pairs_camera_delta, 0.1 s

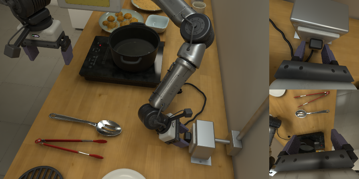R -236 -96 608, 0 64 77, -99 -13 11, 94. L 184 182 818, 74 51 43, -15 75 -64, 50. Camera 1714, 0 -64 -77

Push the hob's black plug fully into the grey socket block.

R: position x=+0 y=+0 z=+0 | L: position x=-1 y=+0 z=+0 rotation rx=+0.0 ry=+0.0 rz=-0.2 grip=+4
